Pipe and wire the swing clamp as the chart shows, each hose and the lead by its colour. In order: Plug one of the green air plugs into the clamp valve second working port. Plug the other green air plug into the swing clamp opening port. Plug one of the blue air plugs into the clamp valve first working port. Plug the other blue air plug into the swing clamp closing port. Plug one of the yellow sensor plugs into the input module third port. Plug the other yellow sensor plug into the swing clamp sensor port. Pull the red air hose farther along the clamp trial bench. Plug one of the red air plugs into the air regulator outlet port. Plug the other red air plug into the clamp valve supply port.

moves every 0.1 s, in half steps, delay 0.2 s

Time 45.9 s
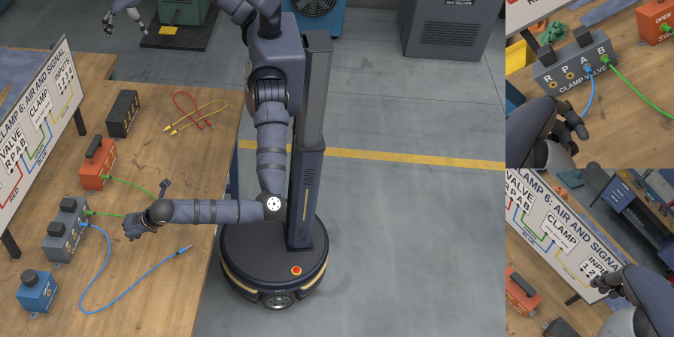C546 R399710605500600500400500492096t515488623i521606624m504606625r487607622l472604602e439688683 L416817487506597523597500477014t517474606i517432608m507457574r490460566l479461559e514780484

L552536483501556498500
L548538485500552500500
L539538487500546500500
L530532489498536499500
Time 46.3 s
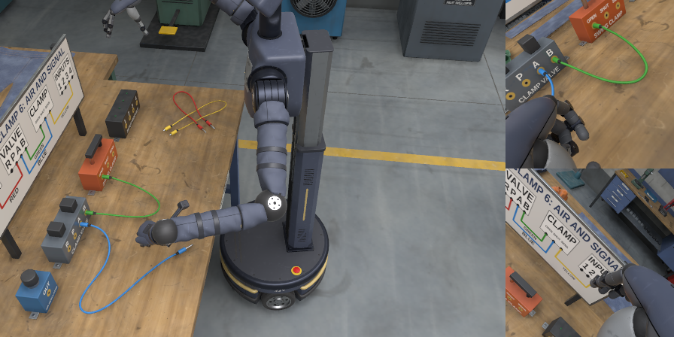C546 R399710605500600500400500492096t515488623i521606624m504606625r487607622l472604602e439688683 L429824483515597519579500438014t517474606i517432608m507457574r490460566l479461559e512779483

L521522495498524499500
L511510498500512500500
L503502500
hold
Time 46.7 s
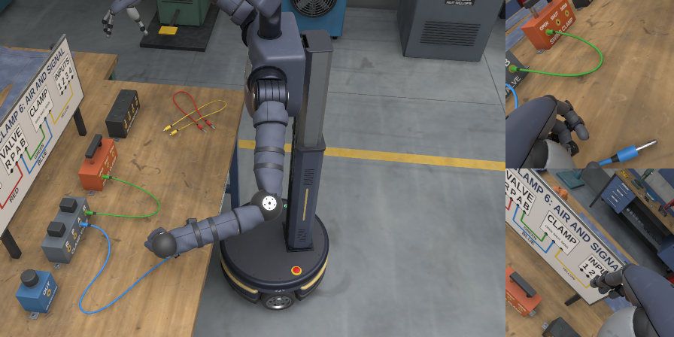C546 R399710605500600500400500492096t515488623i521606624m504606625r487607622l472604602e439688683 L435831481519597515561500421014t517474606i517432608m507457574r490460566l479461559e509779483

hold
L510516510500502497500t500499500i500501500
L522534521t500496499i500504499m500500498r500499498l500500499
L527544524500502500500t500499500i500502500m499500500r500499500l500501500
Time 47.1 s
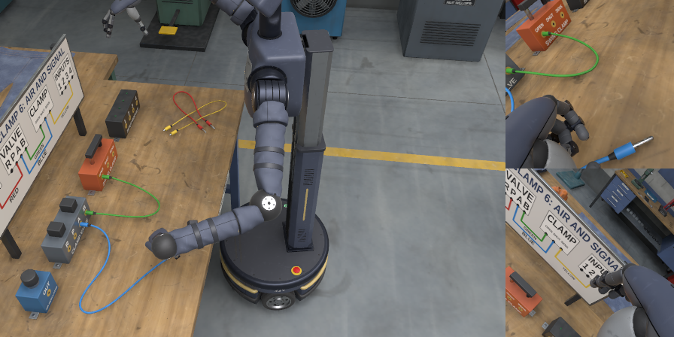C546 R399710605500600500400500492096t515488623i521606624m504606625r487607622l472604602e439688683 L436832481519597514561500421014t517474606i517432608m507457574r490460566l479461559e510779484

L525546520500504500500t501495498i501504498m500500499r500500499l500500499
L516538512t500497500i500504500m500500501r500500501l500500501
L505528504i500504501
L499516502t500498501i500503501
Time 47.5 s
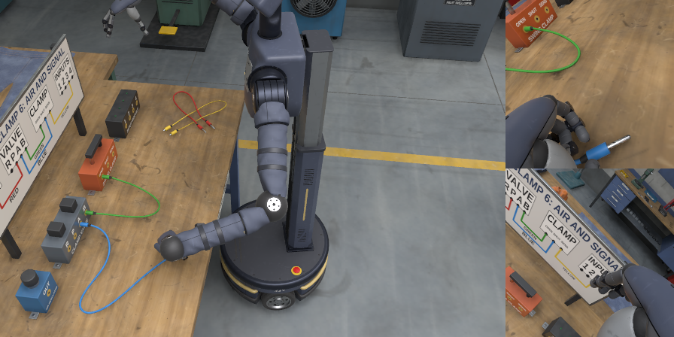C546 R399710605500600500400500492096t515488623i521606624m504606625r487607622l472604602e439688683 L441842486520597514559499419008t518469605i518436606m506457573r490460565l478461559e514783486

L499506502t500498501i500504501
Lt500498500i500505500
Lt500497500
Lt500499499i500503499
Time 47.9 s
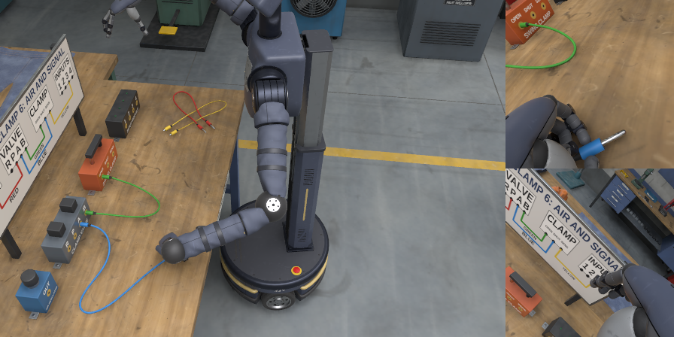C546 R399710605500600500400500492096t515488623i521606624m504606625r487607622l472604602e439688683 L441843486520597514559499419004t517467606i518440608m506457574r490459566l478461560e513784486

Lt501492495i502508495m500500498r500500498l501500498
Lt502485492i503514491m500500497r500500497
Lt502483491i503515490m500500497l501500497
L502498501t502487494i502513493m500500497r500500497l501500497
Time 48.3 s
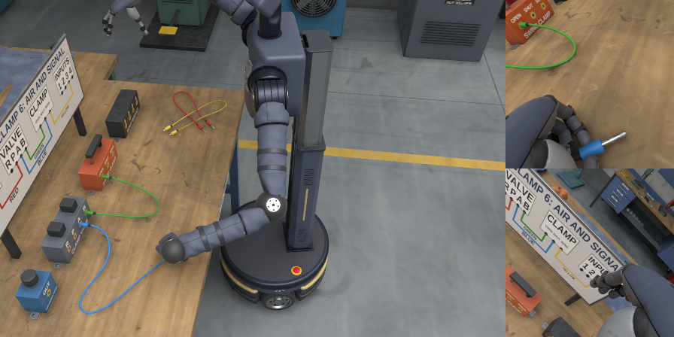C546 R399710605500600500400500492096t515488623i521606624m504606625r487607622l472604602e439688683 L441844486520597514559499419001t518465605i519442607m506457572r490459564l479461558e513784486

L500480503500498500500t501492497i501508497m500500497r500500497
L498458503500496500500t501494498i500507497m500500497l501500498
L492444519498484499500m500500497r500500497l500500498
L483440537497466498500m500500497l500500498
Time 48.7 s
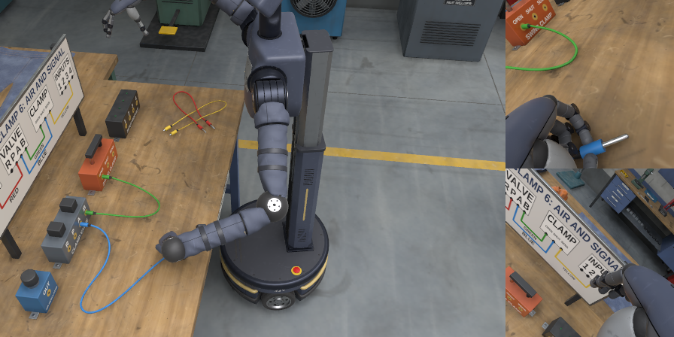C546 R399710605500600500400500492096t515488623i521606624m504606625r487607622l472604602e439688683 L441839486520597514560499420001t517465606i520442608m506457568r490460561l479461555e515782485

L479442546497456498500
L476448550498452496500t501491495i501509495m500500497r500499497l500499498
L474454553498452496500t502489494i502511494m500499498
L473456554498452496500t502487493i503512493m500499498
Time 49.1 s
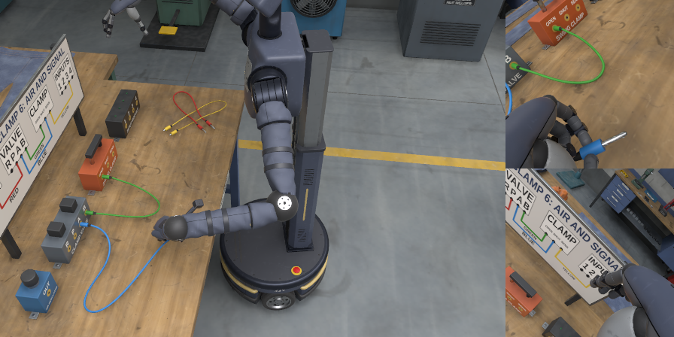C546 R399710605500600500400500492096t515488623i521606624m504606625r487607622l472604602e439688683 L436827496517597518582496442001t518466606i518442608m507457565r491460559l479461553e523780485

L472462556498450496500t502485492i503514492m500499499r499499499l500499499e506506505
L471470558499450494500t502484491i501515490m500499499e495510506
L470478562499450494500t503483491i497515490r499499499l500499499e484514508
L470484562499452494500t504484491r500498499
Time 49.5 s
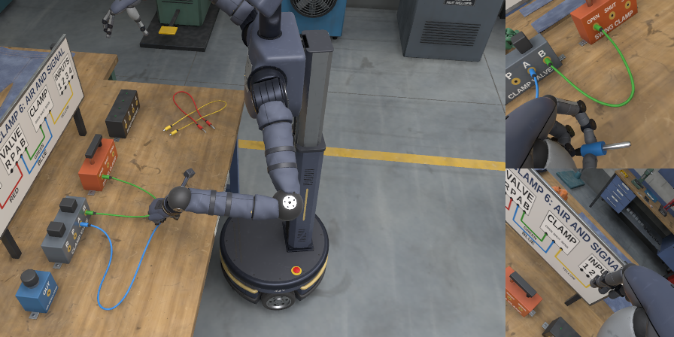C546 R399710605500600500400500492096t515488623i521606624m504606625r487607622l472604602e439688683 L430818508514597522597492476001t516465605i520443607m506455563r490458557l479459551e524781485

L469488564501452496500
L468492565501450496500
L468498568501450496500
L468500568502450497500
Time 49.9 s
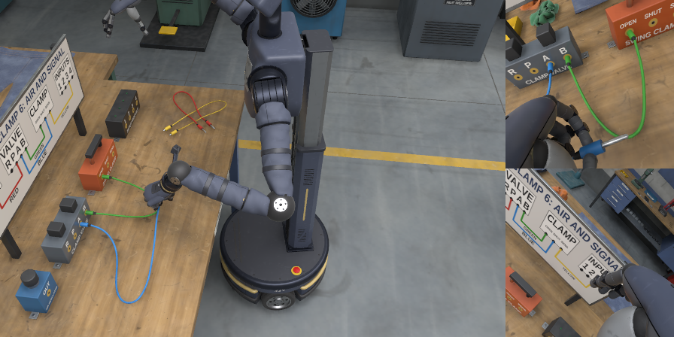C546 R399710605500600500400500492096t515488623i521606624m504606625r487607622l472604602e439688683 L422816523509596525598488513001t517465606i520443607m506455563r490457556l478459551e516787489

L465500569504450495500
L465500569502452494500
L468500568501452496500
L468502568502450497500
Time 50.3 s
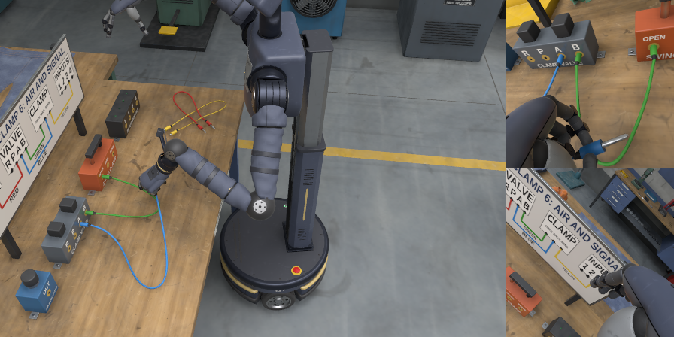C546 R399710605500600500400500492096t515488623i521606624m504606625r487607622l472604602e439688683 L414816540501596529584483552001t517465606i520443607m506455563r490457556l478459551e501798501

L469506567504450495500
L470512565504452495500
L470518565504452498500t504484491i502515491
L472524563504452498500t504488493i502512493
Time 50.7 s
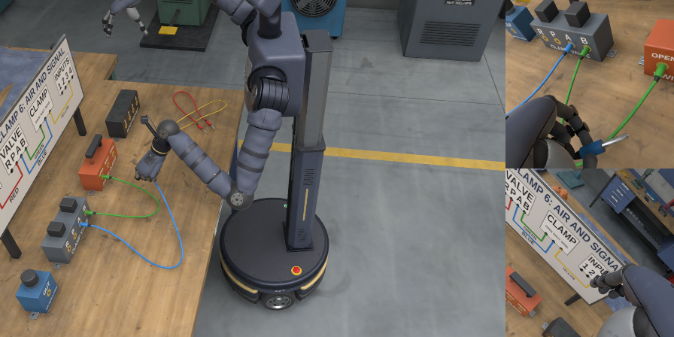C546 R399710605500600500400500492096t515488623i521606624m504606625r487607622l472604602e439688683 L407817553493595531561480576001t517465606i520443607m506455563r490457556l478459551e486806520

L471532561504452498500t504491495i501509495m500500499l500499499
L472538559504452498500t502493496i501507496
L467542553504458498500
L460542542503468500500
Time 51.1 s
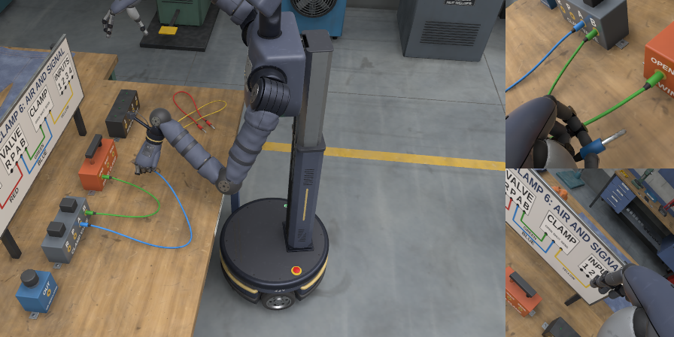C546 R399710605500600500400500492096t515488623i521606624m504606625r487607622l472604602e439688683 L400824567484594530529476593002t519466606i518443607m506455562r490457556l478458550e478809540

L458534527503480500500m500500501l500500501
L462524515502490501500t502490496i502509495
L465518507t501488494i502511493
L470516503500500500500t502486493i503513492
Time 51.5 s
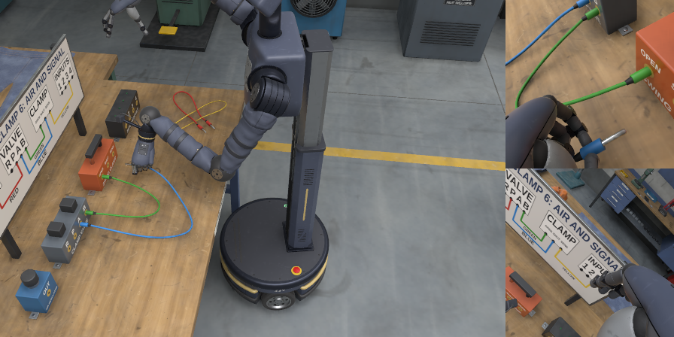C546 R399710605500600500400500492096t515488623i521606624m504606625r487607622l472604602e439688683 L391832573479594528512474596002t519465606i518442608m506455563r490456556l478458551e473807550

L482508502t502485492i503514491
Lt502488494i503511494m500500499
L500500500t501493497i501507496l501500499
Ll501500500
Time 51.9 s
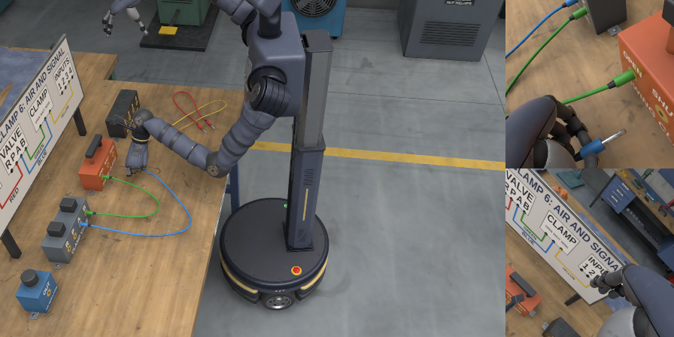C546 R399710605500600500400500492096t515488623i521606624m504606625r487607622l472604602e439688683 L387834574479594528512474596001t519465605i520442607m506455563r490456556l478458551e470806552

Li497508495
L496500499500498497500i501507496e490494497
L486500502499494494500
L478498504498490489500
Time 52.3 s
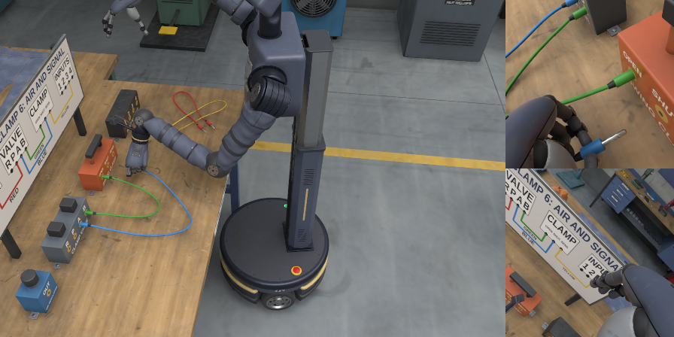C546 R399710605500600500400500492096t515488623i521606624m504606625r487607622l472604602e439688683 L387834574480594528511474596002t519465606i518442607m507455562r490456556l478458551e469806552

L474498506498488486500e453468520
L475498504499488487500e455466512
L482498502500490490500e464470506
L490498500499494494500e478480504
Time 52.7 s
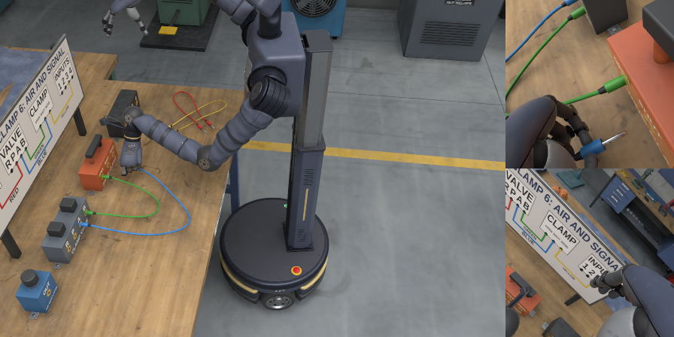C546 R399710605500600500400500492096t515488623i521606624m504606625r487607622l472604602e439688683 L382834575486596525501475597002t519465606i519442607m507455562r490456556l478458551e460799555

L496498499500498497500e490492500
hold
hold
hold
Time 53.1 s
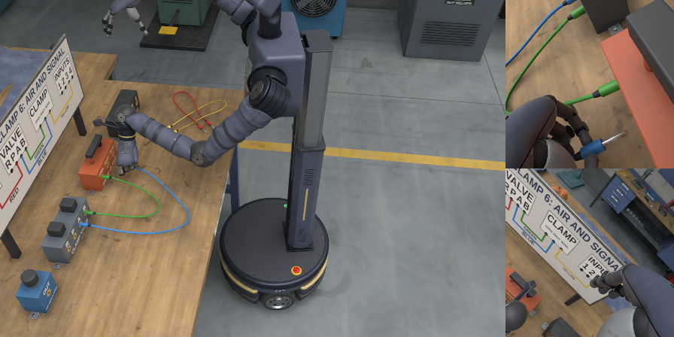C546 R399710605500600500400500492096t515488623i521606624m504606625r487607622l472604602e439688683 L380834575489596525497475597002t519465606i519442607m507455562r490456556l478458551e457797555

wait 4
L500500500500506503500
L499500502501510506500
L499500502500510507500
L500498500501510506500
